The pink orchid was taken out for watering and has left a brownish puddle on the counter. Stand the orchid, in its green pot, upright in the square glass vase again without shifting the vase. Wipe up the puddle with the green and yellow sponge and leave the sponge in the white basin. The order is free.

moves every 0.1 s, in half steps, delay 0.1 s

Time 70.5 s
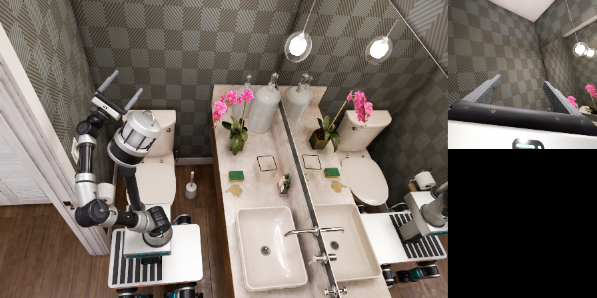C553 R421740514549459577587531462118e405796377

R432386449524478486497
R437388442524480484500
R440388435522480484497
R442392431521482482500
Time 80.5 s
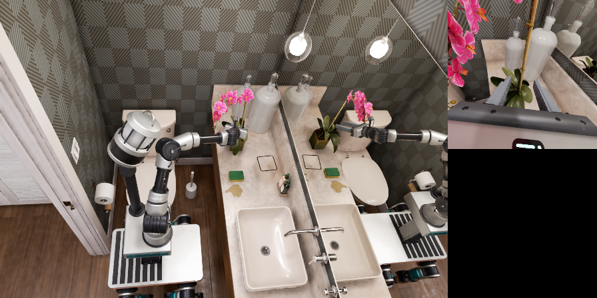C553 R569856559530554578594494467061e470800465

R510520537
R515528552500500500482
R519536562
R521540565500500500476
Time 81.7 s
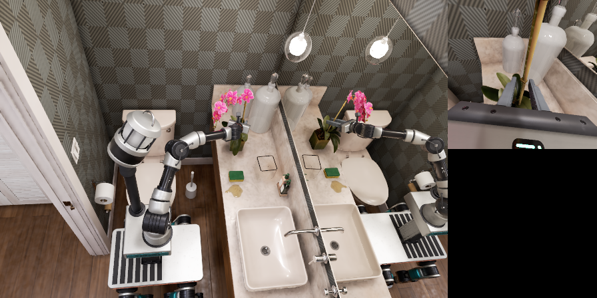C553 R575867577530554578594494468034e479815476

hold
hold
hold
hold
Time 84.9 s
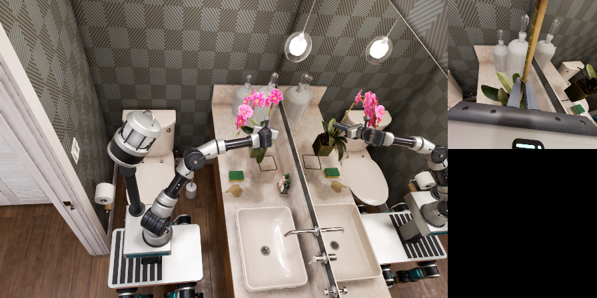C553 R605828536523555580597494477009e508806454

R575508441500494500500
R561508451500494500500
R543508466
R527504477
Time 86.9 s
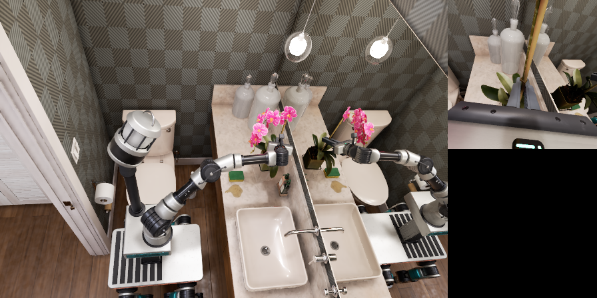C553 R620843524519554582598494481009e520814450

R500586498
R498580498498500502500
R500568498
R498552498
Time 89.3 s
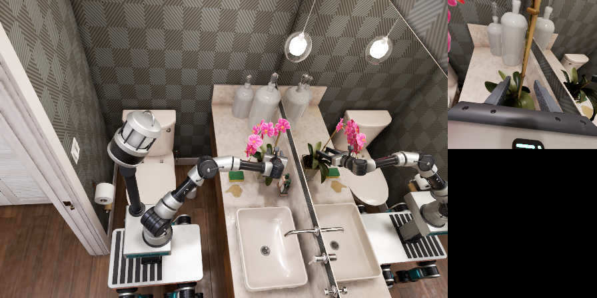C553 R617857514520555581598494481067e515810450

R485456434e486466476
R491472457
hold
hold
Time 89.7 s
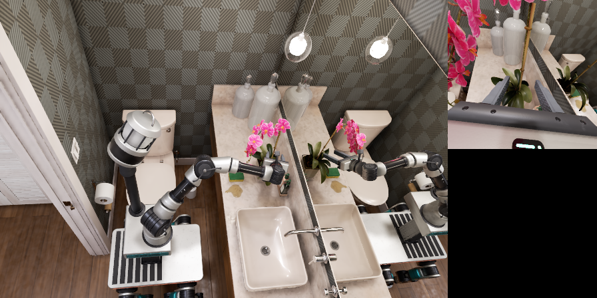C553 R615850503519555581598494480070e513805447

hold
hold
R493506497499498496500
R486514492497494492500
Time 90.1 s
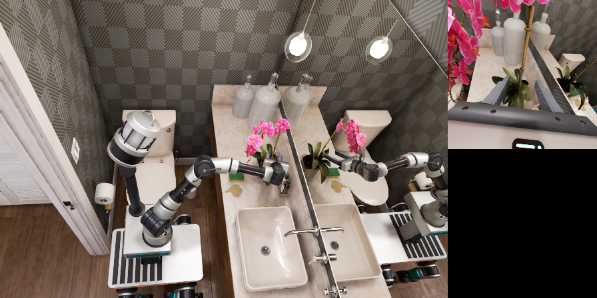C553 R614849503519555581598495481070e513805447

R473528482495488485500
R463544474492484477504
R451560464489478471500
R442568459488474466500
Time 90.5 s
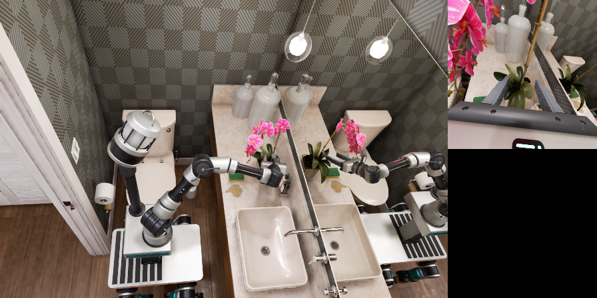C553 R610855500519555581598485487074e509802448

R437574454486472464500e463480508
R435576452485472462504e465482508
R433576453485472462500e467486508
R433578455485472462500e472486505
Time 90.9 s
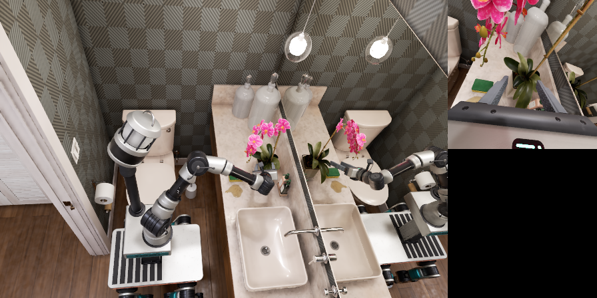C553 R600866492519558580593464504078e503799449

R434576457485470462500e476488504
R436574458483470462503e479490506
R435568466482470465500e475492508
R435562477480470467500e469492511
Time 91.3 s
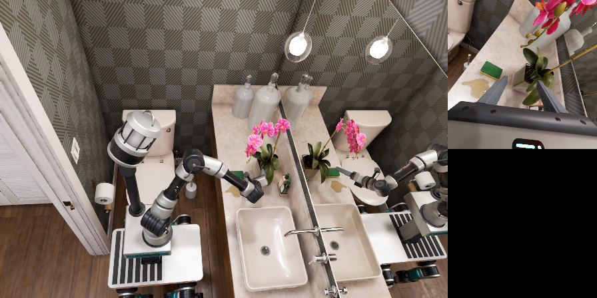C553 R589879485519560578581445522081e499797450

R434552491478470467500e460490515
R435546499474470468504
R436542507473470470500
R437540509473470470500
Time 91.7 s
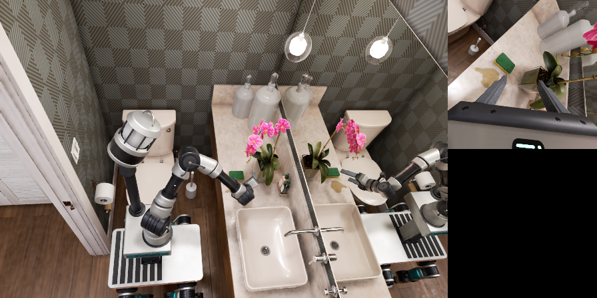C553 R578888484519566573564436542085e491795452

R437538509473470470500
R437538509473470470504e436490515
R437538511473470470500e432492516
R439538512473472470500e432494516
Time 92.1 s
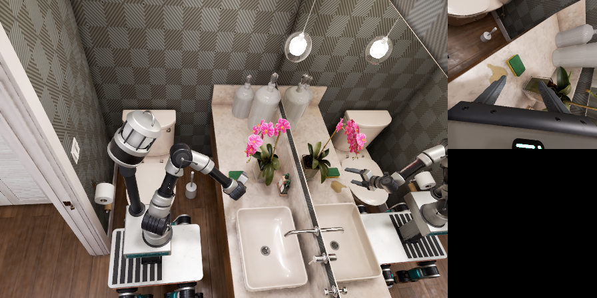C553 R568894485519574565544434562089e481793455

R442536514471472472500e431496514
R448536517471472472500e434502517
R464536524467474475500
R481536534464476478504
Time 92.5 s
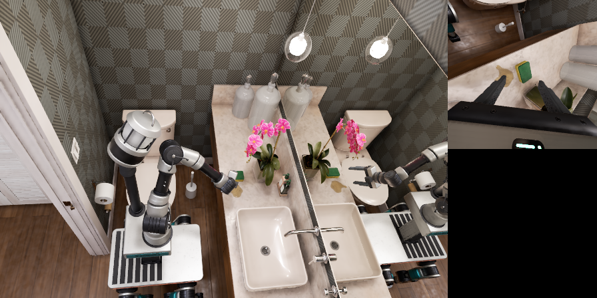C553 R558900488521580556522441577089e470793458

R501532544460480480500
R515530554459482483500
R522530559457484483500e462574573
R527530560455484483500e464586577
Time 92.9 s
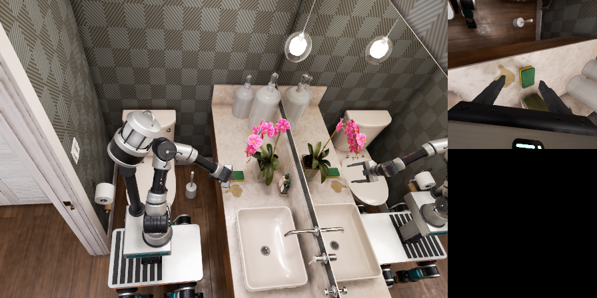C553 R559905495525589539507458591093e464801467

R527528560455484483500e468596576
R529526560457484483503
R526524556461486484500
R525522549465488486500
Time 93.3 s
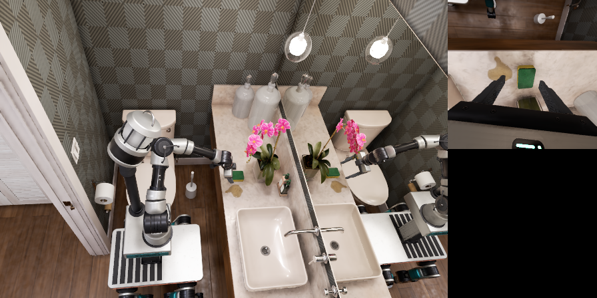C553 R563910505530594518495483598096e460817479

R519516537472492491500
R513512526481494493500
hold
hold
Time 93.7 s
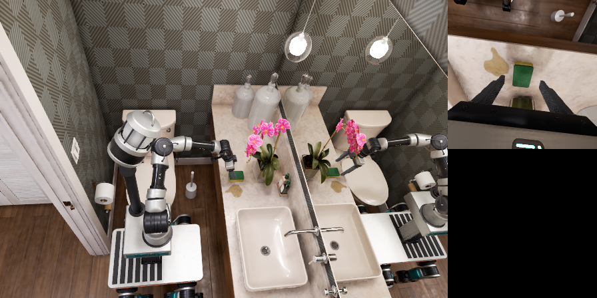C553 R566913511534594504490499599096e460826484

hold
hold
R502506502
R508516501
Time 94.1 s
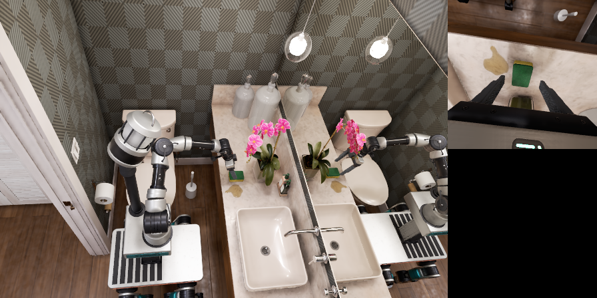C553 R566913512535594504489500599096e460826484

R514532502
R521546503500500500491
R523556504e525536514
R525560502
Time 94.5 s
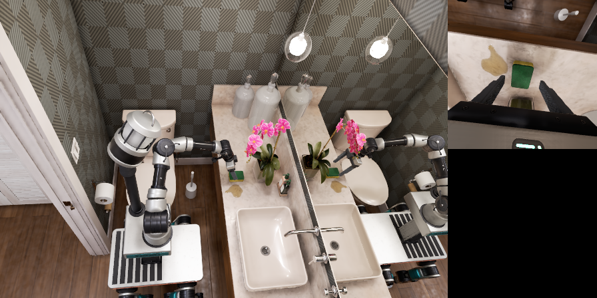C553 R569918512535594504489500599087e463830485

R521556503
R519546503
R514534502
R508524501
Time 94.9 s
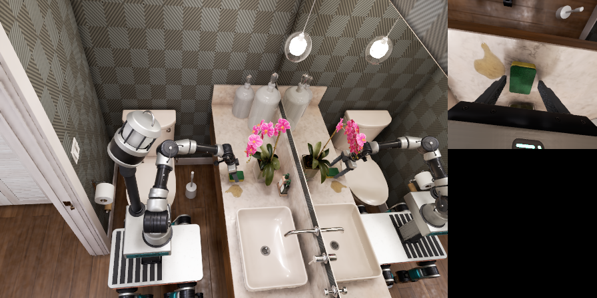C553 R572927512535594504489500599087e467835487

hold
hold
hold
R500500502500500500461
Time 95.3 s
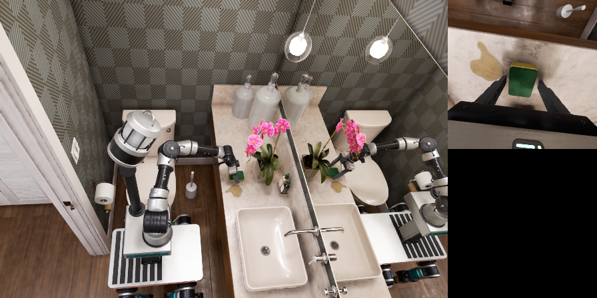C553 R573929512535594504489500599087e468835487

hold
hold
hold
R500498500
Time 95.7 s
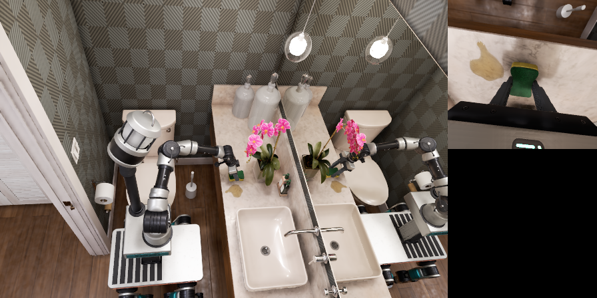C553 R573929512535594504489500599050e468835487

R500486500
R500472500
R500462500
R500458498e491486495
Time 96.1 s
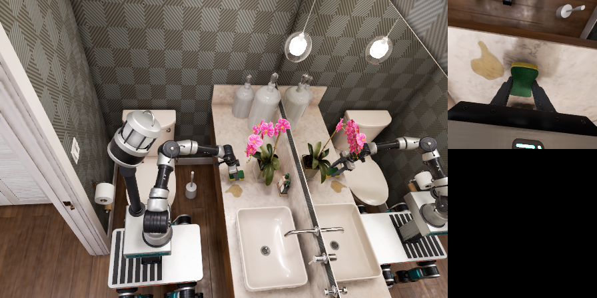C553 R573927513535594504489500599050e467833487

R500470500e493490497
R500482500e496496499
hold
hold
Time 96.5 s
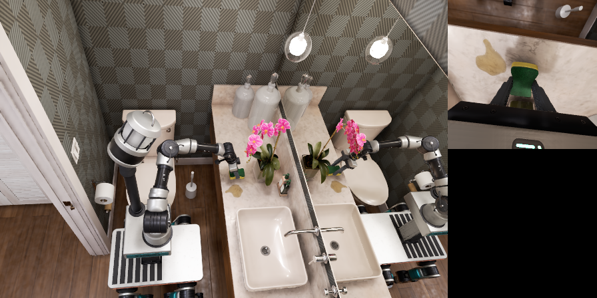C553 R573922512535594504489500599050e467832486

hold
hold
R503502483500498500500
R508502462
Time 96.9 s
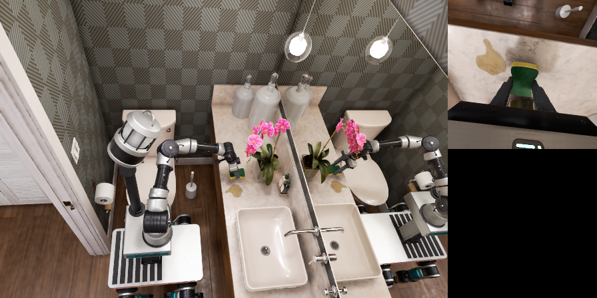C553 R573922512535594504489500599050e467832486

R512504429500496500500
R516504402500494500500e513458482
R519504383500492500500e522450476
R519506375500492500500e530448473
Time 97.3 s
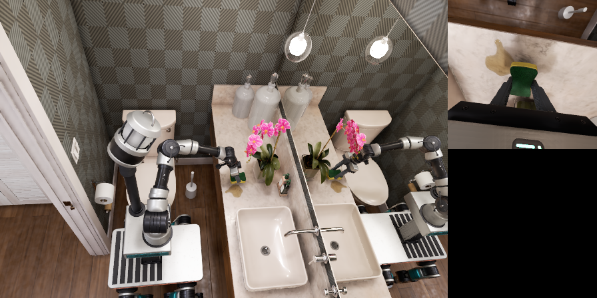C553 R575922501535594505487500599050e469826483

R520508377500492500500e538450471
R519514385500492500500e542458473
R514526414e539476481
R508538450
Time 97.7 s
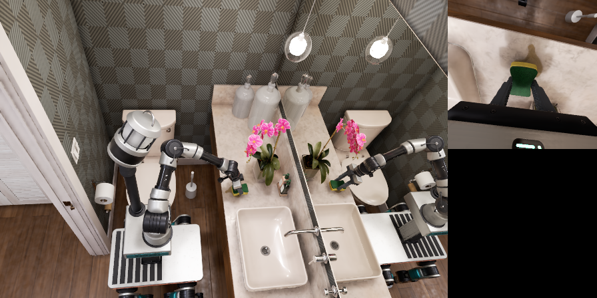C553 R578924481535594507482499598050e475818479

R499538494498498500500
R493532532
R486518561
R483510580
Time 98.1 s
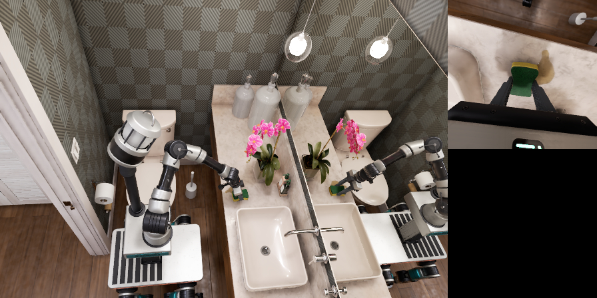C553 R578929480535594507481500598050e476821480

R479506589e465536522
R479504591500500500500e465538522
R474504586e465534520
R468504574e464524514
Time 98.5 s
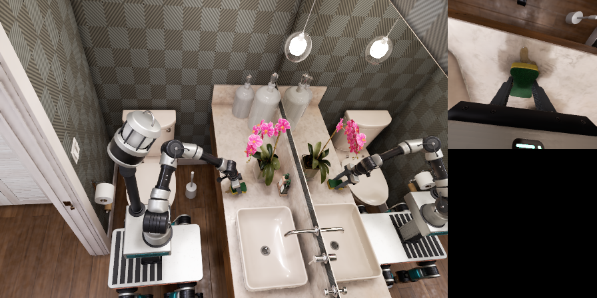C553 R575930493535594506481501598050e471826483

R454504549e457508507
R441504522
R435504497
R439504476
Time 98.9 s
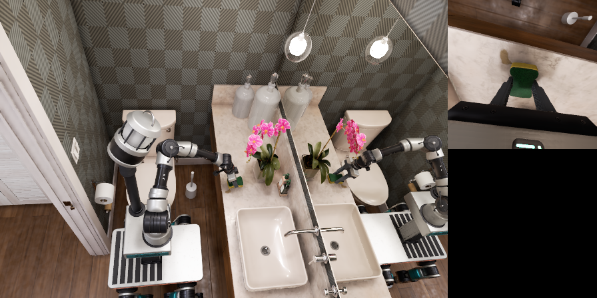C553 R568930501535593507481500598050e463826484

R460504454
R483504434e499468484
R502504418e517468483
R513504411e530468483
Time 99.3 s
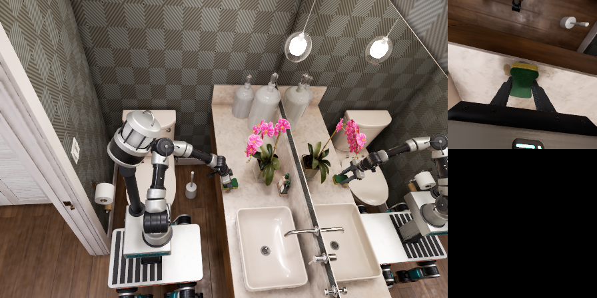C553 R562930494535593507480500598050e461820481

R517502408e537468481
R517502408e539468479
R516492414e533468478
R514476427e525468478
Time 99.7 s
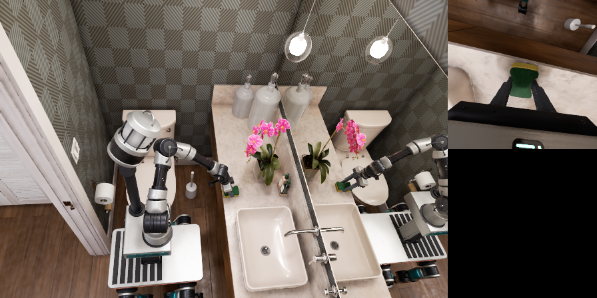C553 R565930479535593507480500598050e467815478

R518446450e506466477
R520418474e492466477
R530396495e486472480
R536388506e489476484
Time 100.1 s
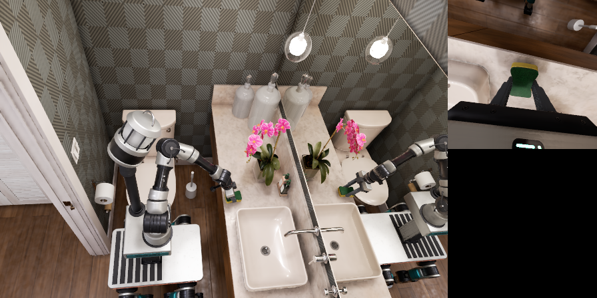C553 R568921471535593507481500598050e467809474

R534402508e494484489
R528426507e499490492
R517456505
hold
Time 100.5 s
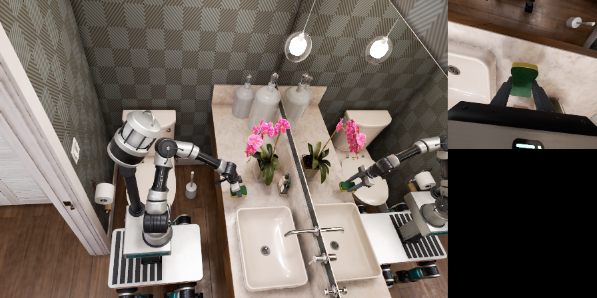C553 R573905473535594507481500598050e466807472

hold
hold
hold
R507498491
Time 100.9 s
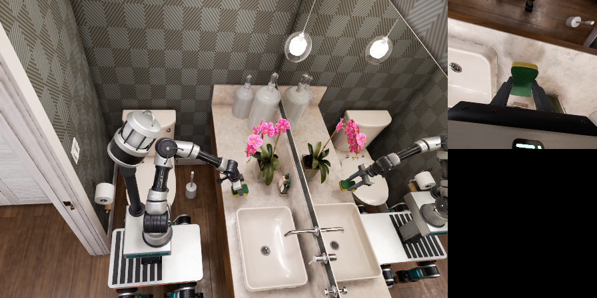C553 R574904473535594507481500598050e466807472

R513494480
R527490457
R541488434
R556488411e563484477
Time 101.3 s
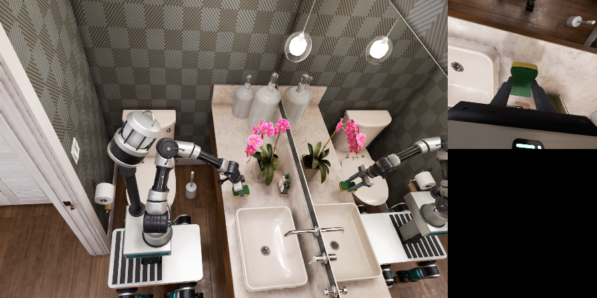C553 R576903469535594507481500598050e470805470

R564490398e576486473
R569494391e584488469
R572498386e589492464
R572500384e593496460
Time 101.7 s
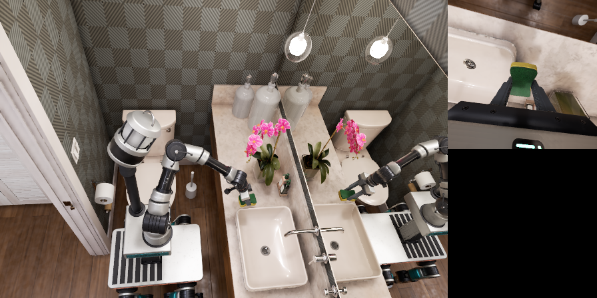C553 R586901452534594507481500598050e484803465

R572500384e592500458
R570502389e592504456
R567510391e590512456
R559528405e585520461
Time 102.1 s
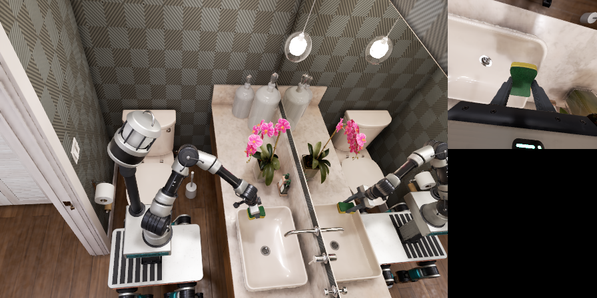C553 R598902433534594507481500598050e499803458

R549548421e579528466
R538574439e573536475
R529594455e568544482
R521608466e565550487
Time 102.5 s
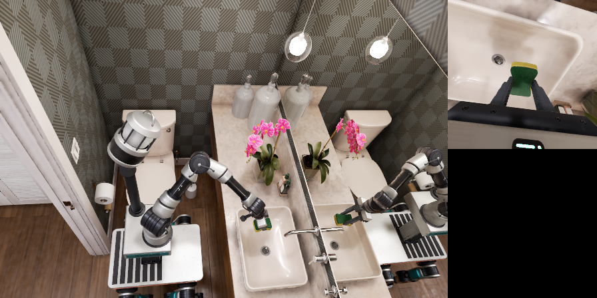C553 R606910420534594507480500598050e512809453

R517612471e561552488
R514604475e555552489
R511592480e547548490
R508572488e535538492
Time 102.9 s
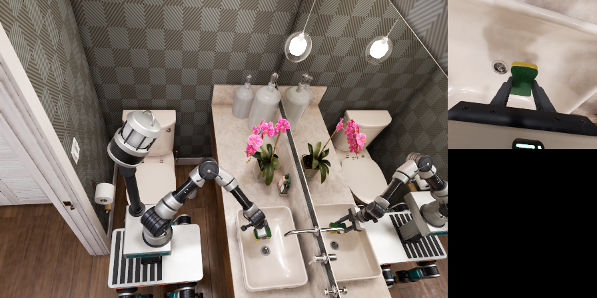C553 R609928415534594507481500598050e521817451

R505554493e524528496
R502536498e514520500
R500522498
R500512500
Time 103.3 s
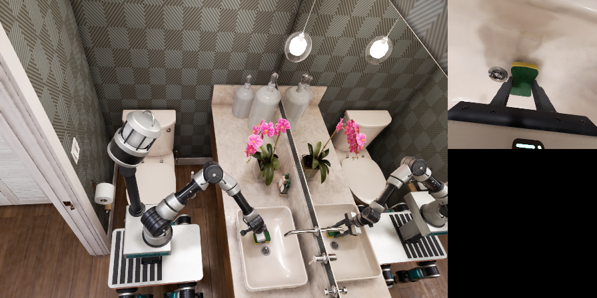C553 R610937414535594507481500598050e525822450

hold
hold
hold
R500502500500500500536
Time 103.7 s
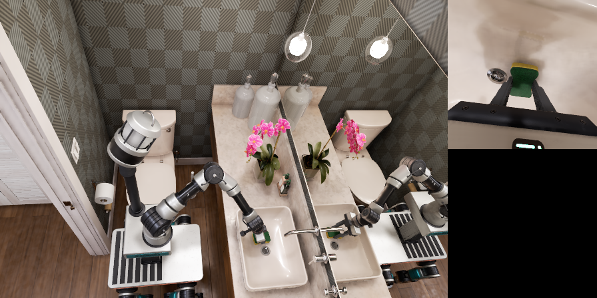C553 R610938414535593507481500598050e525822450

hold
hold
hold
R500496500
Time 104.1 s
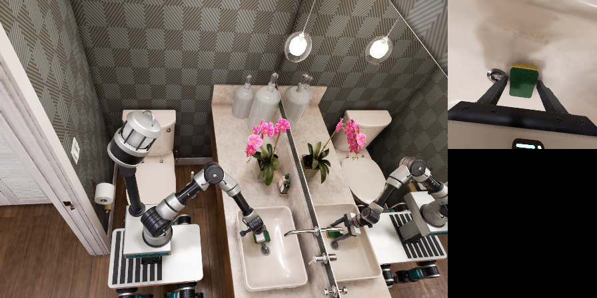C553 R610938414535594507481500598086e525822450

R500486500
R498470500
R496442501
R492416501e464454502
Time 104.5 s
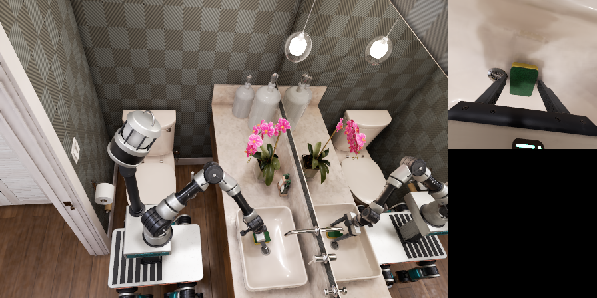C553 R610935414535593507481500598086e523819450

R483392505e450442504
R475378508e438436506
R467374510e430432504
R466380512e429438502
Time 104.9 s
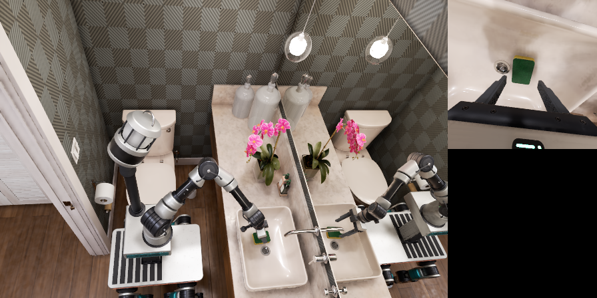C553 R607918415535593507481500598086e514809451

R469402511e441452500
R477430508e457468499
R489460504e478482500
hold
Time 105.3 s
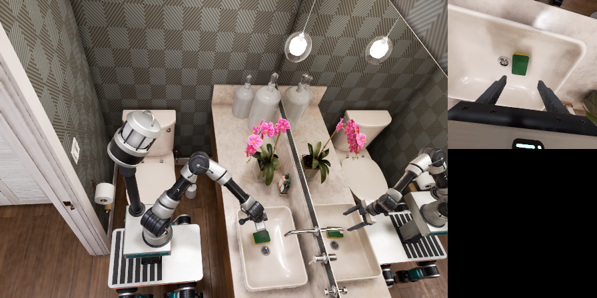C553 R602902417535593507481500598086e505802451

hold
R500498500
hold
hold
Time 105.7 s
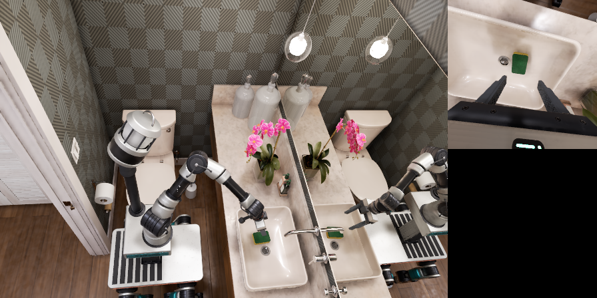C553 R602901417535593507481500598086e505802451

hold
hold
hold
hold
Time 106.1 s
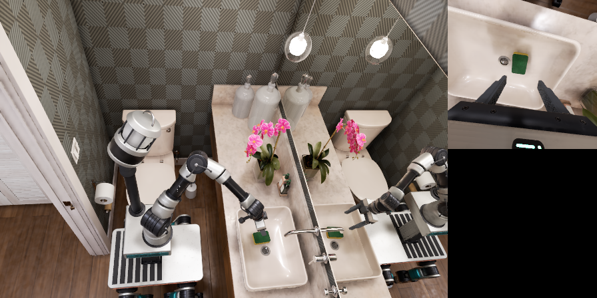C553 R602901417535593507481500598086e505802451

hold
hold
hold
hold
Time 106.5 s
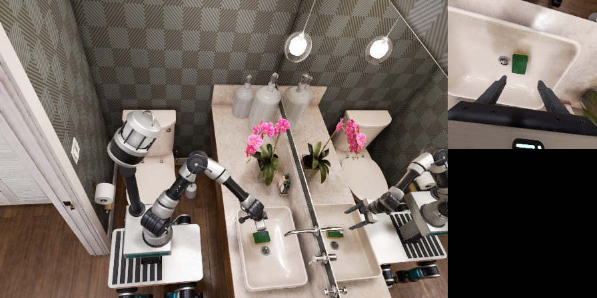C553 R602901417535593507481500598086e505802451

hold
hold
hold
hold
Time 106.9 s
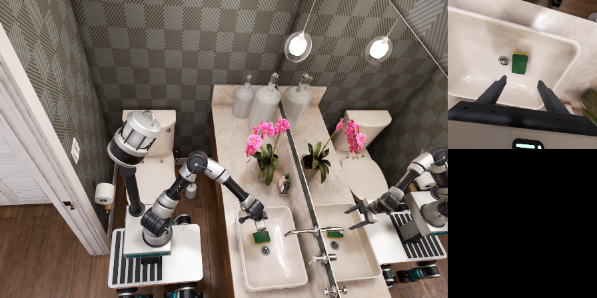C553 R602901417535593507481500598086e505802451

done
